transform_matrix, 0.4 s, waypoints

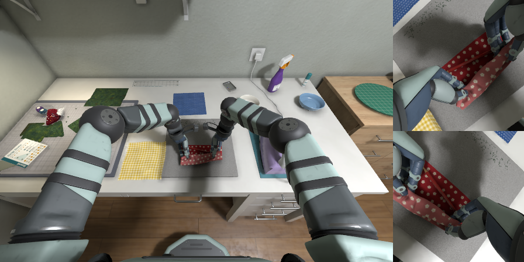R 510 -76 156, -69 22 -69, 71 1 -71, 13, tips 12 17 105, 18 43 105, 3 41 106, -11 39 103. L 499 42 157, -68 -24 -69, -71 -1 71, 0, tips 13 -31 104, 17 -41 105, 4 -38 105, -11 -38 102. Base. Head 0 52. Camera 130 0 815, 61 0 -79, 0 -100 0
right matrix: 0.146 0.708 -0.691 0.510 0.976 0.010 0.217 -0.076 0.160 -0.706 -0.690 0.156; gripper: 0.013; thumb: 0.012 0.017 0.105; index: 0.018 0.043 0.105; middle: 0.003 0.041 0.106; ring: -0.011 0.039 0.103
left matrix: 0.178 -0.707 -0.684 0.499 -0.970 -0.008 -0.244 0.042 0.167 0.707 -0.687 0.157; gripper: 0.000; thumb: 0.013 -0.031 0.104; index: 0.017 -0.041 0.105; middle: 0.004 -0.038 0.105; ring: -0.011 -0.038 0.102
base: 0.000 0.000 0.000
head: 0.001 0.907

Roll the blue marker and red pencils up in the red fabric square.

right matrix: 0.130 0.768 -0.627 0.511 0.976 0.010 0.215 -0.077 0.172 -0.640 -0.749 0.151; gripper: 0.000; thumb: 0.014 0.038 0.100; index: 0.017 0.033 0.101; middle: 0.004 0.038 0.103; ring: -0.011 0.039 0.102
left matrix: 0.164 -0.768 -0.620 0.502 -0.969 -0.008 -0.245 0.041 0.183 0.641 -0.746 0.156; thumb: 0.014 -0.042 0.100; index: 0.017 -0.033 0.102; middle: 0.004 -0.034 0.103
